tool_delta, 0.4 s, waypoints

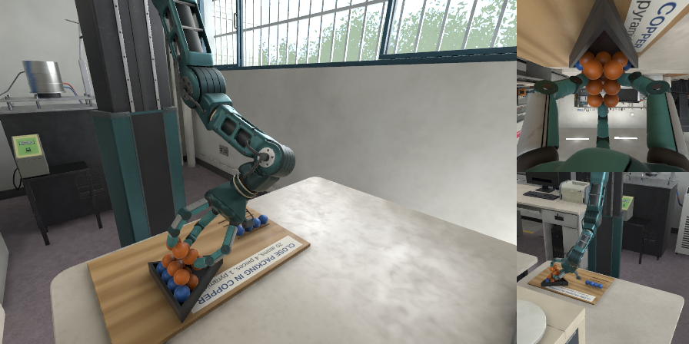R -133 308 391, -61 58 -53, 35 -40 -85, 54, tips 0 -33 152, 29 17 152, -33 19 152. Base. Camera 396, 0 35 94, 100 -1 0

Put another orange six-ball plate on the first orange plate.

R513494510499499501485t500512496i487493496m515493496 B500500500
